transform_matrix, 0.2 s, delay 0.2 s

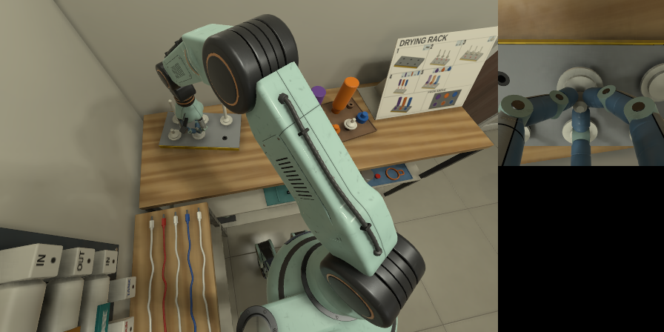R 529 273 879, 0 0 -100, 72 69 0, 6, tips 0 -12 146, 9 5 146, -10 6 145. Base. Head -14 64. Camera 32 195 1507, 42 -11 -90, -25 -97 0
matrix: -0.691 0.723 -0.003 0.529 0.723 0.691 0.003 0.273 0.005 0.000 -1.000 0.879; gripper: 0.006; thumb: 0.000 -0.012 0.146; index: 0.009 0.005 0.146; middle: -0.010 0.006 0.145
base: 0.000 0.000 0.000
head: -0.251 1.119

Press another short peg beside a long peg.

matrix: -0.691 0.723 -0.003 0.529 0.723 0.691 0.004 0.273 0.004 0.001 -1.000 0.869; gripper: 0.008; thumb: 0.000 0.007 0.134; index: -0.012 -0.010 0.130; middle: 0.012 -0.008 0.129
